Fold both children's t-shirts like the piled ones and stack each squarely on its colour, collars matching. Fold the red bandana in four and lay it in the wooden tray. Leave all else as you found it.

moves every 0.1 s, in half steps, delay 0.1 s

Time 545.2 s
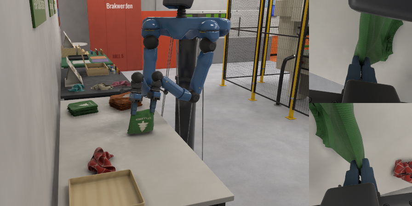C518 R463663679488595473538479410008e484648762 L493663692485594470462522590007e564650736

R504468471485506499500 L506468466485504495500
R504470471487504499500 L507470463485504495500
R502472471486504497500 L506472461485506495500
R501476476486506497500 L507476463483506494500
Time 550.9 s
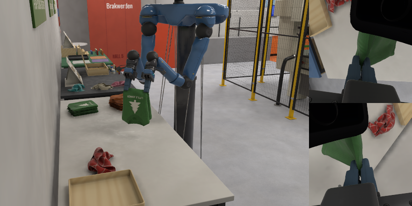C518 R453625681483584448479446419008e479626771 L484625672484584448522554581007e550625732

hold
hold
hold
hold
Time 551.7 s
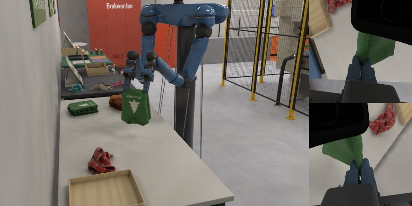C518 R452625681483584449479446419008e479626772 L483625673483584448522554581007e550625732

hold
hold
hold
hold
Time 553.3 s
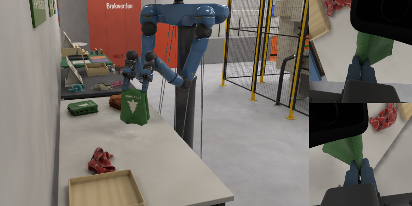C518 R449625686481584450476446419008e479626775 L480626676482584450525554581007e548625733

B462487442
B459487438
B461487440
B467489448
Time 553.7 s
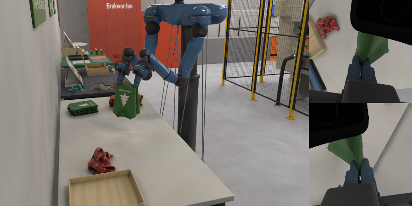C518 R436625723472584453462446425008e481626801 L465625709473584453539554574007e543625749

B477492462
B488497479
B497497489
B500492484
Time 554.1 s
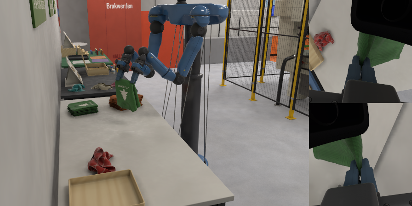C518 R433624743468584456455445429008e485626820 L460624726469584455546555570007e540625761

B500483470
B499476456
B498469445
B496465436
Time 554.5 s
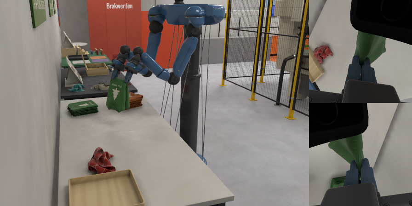C518 R420625760463584460448446434008e481626830 L445625739464584460553554566007e531625767

B496463431
B497463429
B497465433
B497469439
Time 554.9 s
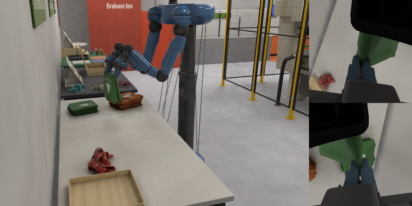C518 R401625804456584468435446446008e476626858 L421625779457584468565554553007e512625785

B498473448
B499479461
B499487476
B499495490
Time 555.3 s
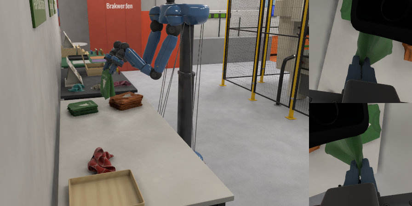C518 R394625835452584474428446456008e476626879 L410625807452584474572554543007e500625802

hold
hold
hold
hold
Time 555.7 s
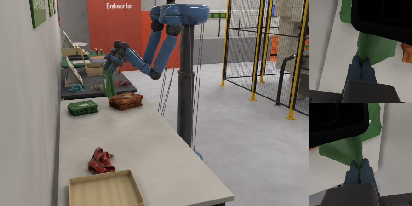C518 R395625835452584476428446456008e476626882 L411625807452584475572554543007e499625804

hold
hold
hold
hold
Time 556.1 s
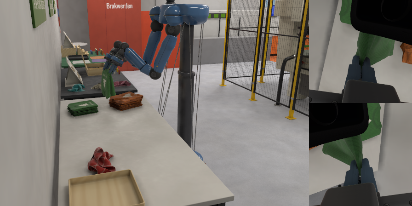C518 R394625836452584475428446457008e476626882 L410625808452584474572554542007e499625804

hold
hold
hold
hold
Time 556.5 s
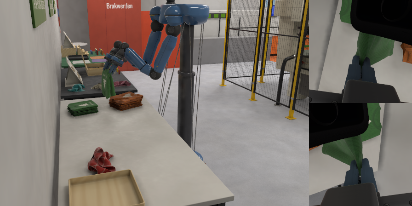C518 R394625835452584475428446456008e476626882 L410625807452584475572554543007e499625804

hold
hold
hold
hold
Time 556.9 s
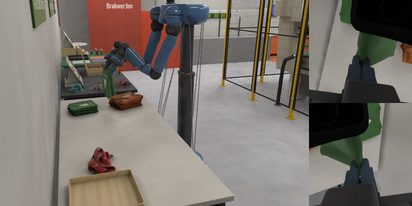C518 R394625836452584475428446457008e476626882 L410625808452584474572554543007e499625804

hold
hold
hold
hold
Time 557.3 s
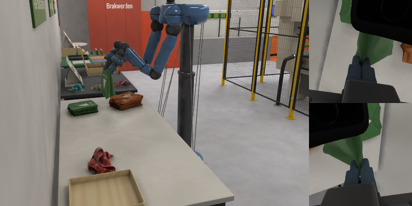C518 R394625836452584475428446457008e476626882 L410625808452584475572554543007e499625804

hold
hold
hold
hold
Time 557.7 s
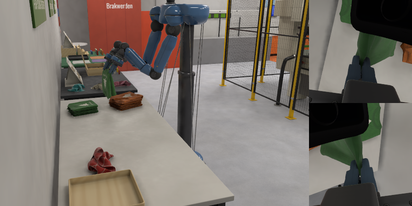C518 R394625836452584475428446457008e476626882 L410625808452584475572554543007e499625804

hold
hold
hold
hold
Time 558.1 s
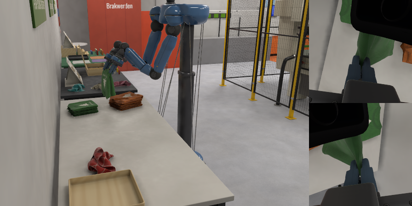C518 R394625836452584475428446457008e476626882 L410625808452584474572554543007e499625804

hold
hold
R493500498 L493500498
R484500498498500501500 L483500496498500501500
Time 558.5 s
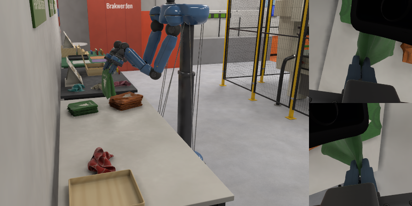C518 R394625835452584475428446457008e476626882 L410625808452584475572554543007e499625804

R470498494 L469498493499500503500
R458498491497500503500 L458498491497500503500
R450500487 L453500488497500503500
R450500487497500503500 L452500486497500503500
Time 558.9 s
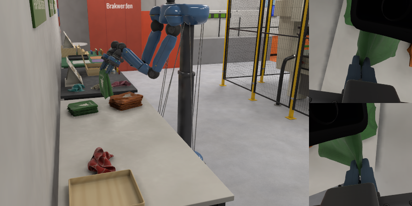C518 R387625834450583474429444457008e472624881 L403625806451583473571556542007e495623804

R450498487495500504500 L449498485498500505500
R452500486495500504500 L451500485
R452500486497500503500 L453500484497500503500
R451500485498500505500 L453500484495500504500
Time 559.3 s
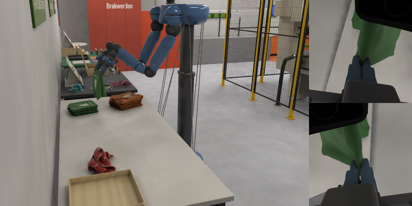C518 R376625831449581472430442459008e466621879 L392625802449581472570558541007e489620804

R453500484498500505500 L451500485498502505500
R453500484497500503500 L451500485498502505500
R453500484495500504500 L453500484497500503500
R453502484 L455500483497500503500
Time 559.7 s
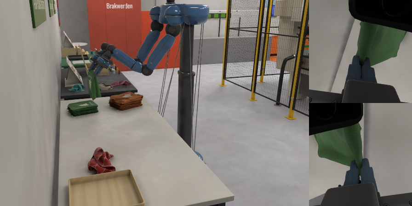C518 R365625827447579470432439460008e460617876 L381626799447579470568561540007e483617803

R453502484497500503500 L455500483498500505500
R452500482496500506500 L453502484498500505500
R454502481496500506500 L453502484498500505500
R457502482498500505500 L454502481496500506500
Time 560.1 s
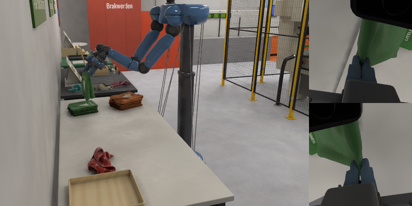C518 R354626823444577468434436461008e454613874 L370626795445577468567564539007e477612803

R456502481498500505500 L455502479496500506500
R455504479496500506500 L455504479496500506500
R457508478496500506500 L457508478498502505500
R456508476496500506500 L457508478498502505500
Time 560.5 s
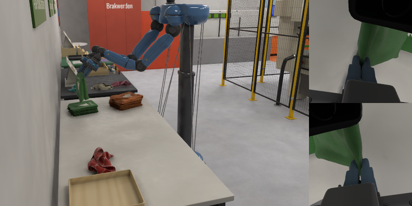C518 R344627819442574466436433463008e448608872 L360627791442574466564567537007e471608801

R458508473496500506500 L458508475496500506500
R459510473496500506500 L459510473496500506500
R459512473496500506500 L459512473496500506500
R459510471498500505500 L459512473498500505500
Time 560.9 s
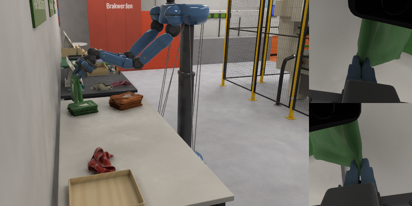C518 R334630813439571464439429465008e442601869 L351630785439571465562570535007e466603800

R461510470498500505500 L461510472498500507500
R466510472496500506500 L464510473498502507500
R476508482498500505500 L473508480497502503500
R485504489 L485504489497500503500
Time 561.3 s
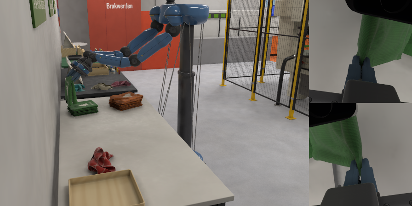C518 R326633807437568463441426466008e436592865 L342633779436568464559573534007e460597797

L494500496
hold
R503500501
hold
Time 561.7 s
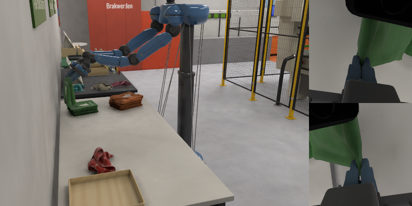C518 R325633806436567463442426466008e434588863 L341633778435567463558574533007e459595797

hold
hold
hold
L501500502
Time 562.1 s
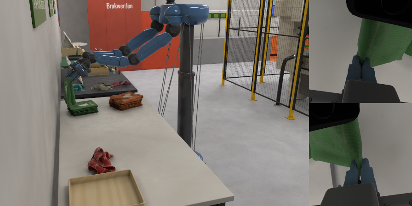C518 R325633806436567463442426466008e434588863 L341633778435567463558574533007e459595797

hold
hold
L500498500
hold
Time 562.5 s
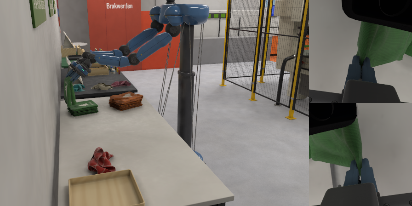C518 R325633806436567463442426466008e434588863 L341633778435567463558574533007e459595797

hold
hold
hold
hold
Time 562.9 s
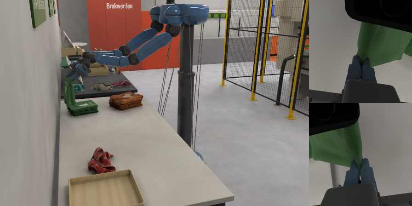C518 R325633806436567463442426466008e434588863 L341633778435567463558574533007e458595797

hold
hold
hold
hold
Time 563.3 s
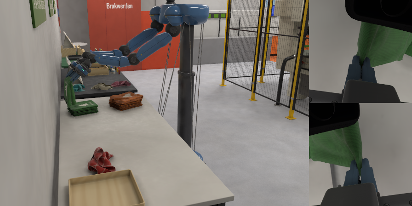C518 R325633806436567463442426466008e434588863 L341633778435567463558574533007e458595797

hold
hold
hold
hold
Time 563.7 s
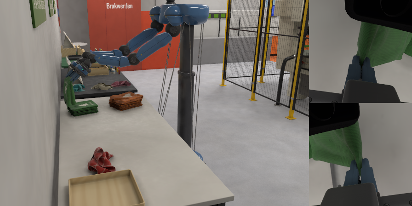C518 R325633806436567463442426466008e434588863 L341633778435567463558574533007e458595797

R500504500 L501504502
R501512502498502501500 L501512502
R502520506 L504520505
R507526508 L510524509
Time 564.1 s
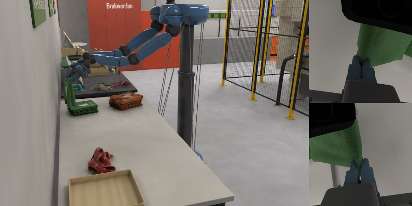C518 R325635806436567463442426467008e434588863 L341635778436567463558574533007e458595797

R518524512 L522524513500500500500
R531522518 L530522516
R535520519 L533520519
R532520517 L532520517
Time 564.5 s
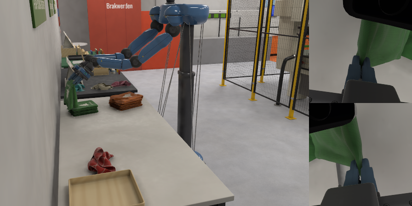C518 R329641809436567463442426467008e438595866 L345641781436567463558574533007e462600798

R530522516 L530522516500500500500
R530524516 L528524517501500497500
R527526515502500499500 L527526515
R527526515501500497500 L527524515
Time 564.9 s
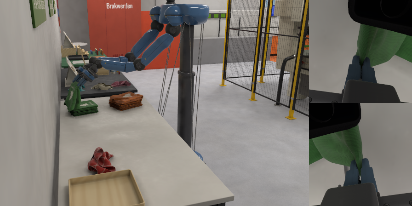C518 R336646813436567463442426467008e445604869 L352646785436568463559573534007e468606799

R527526515501500497500 L527526515501500497500
R525526516501500497500 L527528515
R525528514501500497500 L525528516501500497500
R525530514501500497500 L525530514501500497500
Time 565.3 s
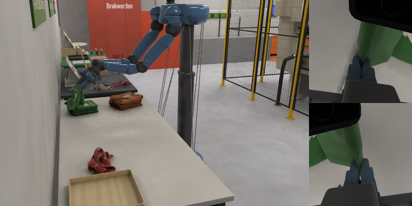C518 R341652816437569464440427466008e450609872 L358652789437569464560572535007e473610800

R525532514501500497500 L524530512501500497500
R522532513501500497500 L524532512501500497500
R522532513503500497500 L522530513501500497500
R522532513 L523532515503500497500
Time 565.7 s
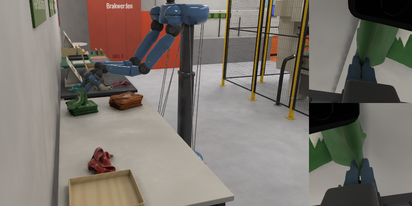C518 R346659819438570465439429465008e454613874 L363659791439571465561571535007e478613801

R521532511501500497500 L522532513503500497500
R521532511502500495500 L520532512502500495500
R522534513504500494500 L520534512502500495500
R520536512504500494500 L521536511504500494500
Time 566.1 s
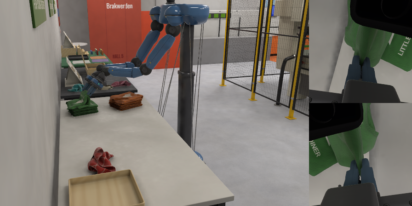C518 R351666822441573466437432464008e458616876 L367666794441573466563568537007e480615802

R520536512502500495500 L521536511504500494500
R520536512502500495500 L520534512502500495500
R519536510503500492500 L520536512503500492500
R517534511503500492500 L517536511503500492500
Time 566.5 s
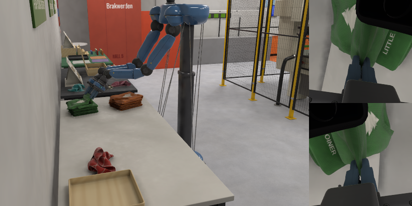C518 R355674825444576468434435462008e460618877 L372674797444577468566564539007e482616802

R517536511505500492500 L514534509505500492500
R516534509505500492500 L516534509505502492500
R510526505503500492500 L511524506504502494500
R508516503502500495500 L508516503502500495500
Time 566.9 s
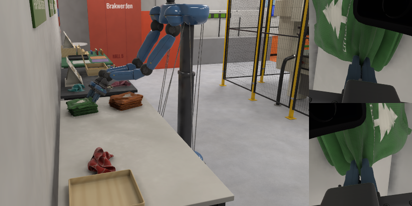C518 R359682827449581470430441460008e460618877 L375682799449581471570559540007e482616802

L504508500
hold
hold
R500502500
hold
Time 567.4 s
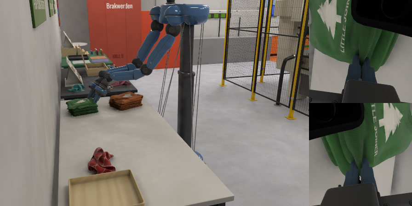C518 R360683827450582471429442460008e459617877 L376683799450582471571558541007e481616803

R500502500 L503504501500500500500
R503504501499500503500 L503506503
R506508504 L505508502497500503500
R507510506498500505500 L507510502498500505500
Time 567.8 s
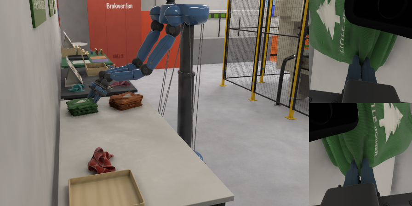C518 R360684827449581471430441460008e460618877 L376683800450582471571558541007e482616803

R507510506498500505500 L508510503498500505500
R507510506498500505500 L508510503497500503500
R506508504 L508510503
R506508504500500500500 L505508502498500501500
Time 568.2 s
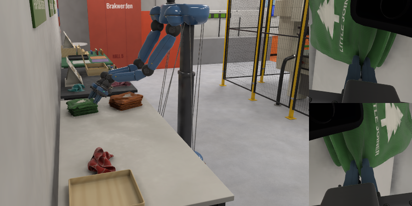C518 R361685828446578469432437461009e463620879 L377684800446578470568562539007e484617803

R503506503500500500500 L504508500
R501506502
hold
hold
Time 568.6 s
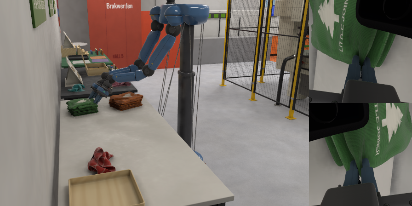C518 R361685828445577468433436462009e464620880 L377684801445577469567563539007e485618803

hold
R501504502502500499505 L503506501501500497507
R501500502 L503504501
R501498502502500499510 L504500500501498497512
R501496502 L504498500
R503494501500500500507 L504496500499500498512
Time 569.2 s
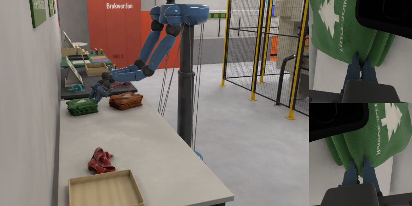C518 R361684828445577468433436462018e464621880 L378684801445578469567563539016e485618803

R505494502 L503492501500500500500
R506494504 L506494504500500500497
R511496506 L509496507
R514496508 L514496509
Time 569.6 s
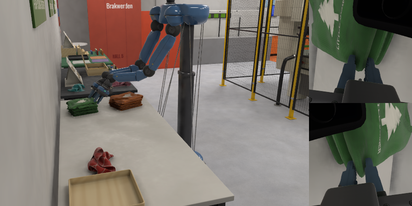C518 R363683829445577468433436462020e466621880 L379683801446578468567563539021e487619803

R517498511 L519498510500500500509
R522500513 L521500511
R524500512 L522498513
R524498512 L525498514
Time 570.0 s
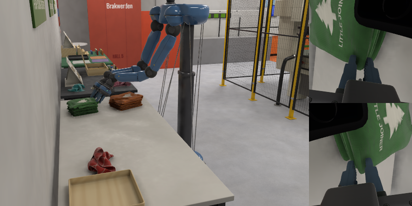C518 R367683831445577468433436462020e470624883 L383683804446578468567563539018e490621804

R523496515 L523496515
R523494515501500497500 L523494515
R522486513502500495500 L522486513503500497500
R521480511503500492500 L521480511506500493500
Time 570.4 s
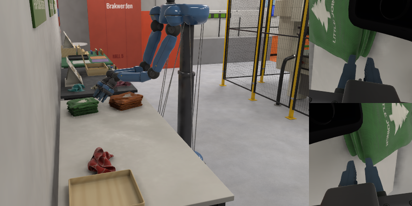C518 R372682834446578469432437461020e475626885 L388682807446578469568563539020e495623804

R517470511506500489500 L516470509506500489500
R511460506509500486503 L511460506507500484503
R502448499511500483500 L501448502510500481500
R493440494510500481505 L492440497512500480505
